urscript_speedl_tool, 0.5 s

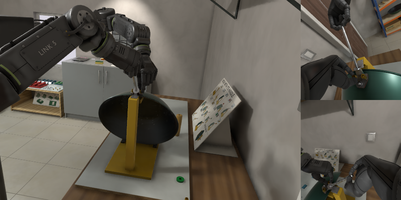R -42 135 630, 11 70 71, 99 1 -17, 0, tips 15 30 90, 16 46 92, 5 37 56, -8 35 50, -18 34 45. L -12 223 742, 0 100 -1, -40 1 92, 1, tips 14 -30 104, 13 -49 106, 6 -38 52, -8 -35 47, -18 -35 43. Base. Camera 538, 3 33 94, 100 -8 0

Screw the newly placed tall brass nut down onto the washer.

speedl(in_tool([0.000, 0.000, 0.000, 0.00, 0.00, 0.00]), a=5) # right
rq_move(254) # right
set_thumb([0.000, 0.000, 0.000]) # right
set_index([0.000, 0.000, 0.000]) # right
set_middle([0.000, 0.000, 0.000]) # right
set_ring([0.000, 0.000, 0.000]) # right
set_little([0.000, 0.000, 0.000]) # right
speedl(in_tool([0.000, -0.001, -0.003, -0.01, 0.01, -0.90]), a=5) # left
rq_move(241) # left
set_thumb([0.001, 0.010, 0.002]) # left
set_index([-0.002, -0.013, 0.003]) # left
set_middle([0.000, 0.000, 0.000]) # left
set_ring([0.000, 0.000, 0.000]) # left
set_little([0.000, 0.000, 0.000]) # left
set_base([0.000, 0.000, 0.000])
